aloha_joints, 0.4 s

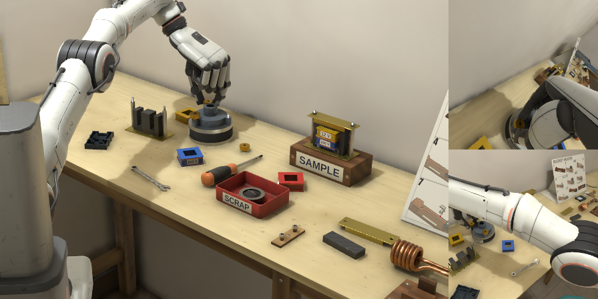R joints 20 60 30 -75 116 58, 713 -376 86, 1 0 -100, -46 -89 -1, 9, tips 21 45 177, 22 87 178, 9 64 89, -15 60 80, -31 60 73. Torso joints 371. Base. Camera -1066 -262 799, 90 -8 -43, -8 -100 1
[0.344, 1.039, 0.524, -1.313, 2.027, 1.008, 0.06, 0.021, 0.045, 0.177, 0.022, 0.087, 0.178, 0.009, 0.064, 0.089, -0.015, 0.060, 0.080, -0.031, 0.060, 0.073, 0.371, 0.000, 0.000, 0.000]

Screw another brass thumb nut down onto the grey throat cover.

[0.349, 0.906, 0.759, -1.197, 1.781, 1.060, 0.06, 0.021, 0.044, 0.177, 0.022, 0.088, 0.178, 0.009, 0.064, 0.089, -0.015, 0.061, 0.079, -0.030, 0.059, 0.073, 0.371, 0.000, 0.000, 0.000]
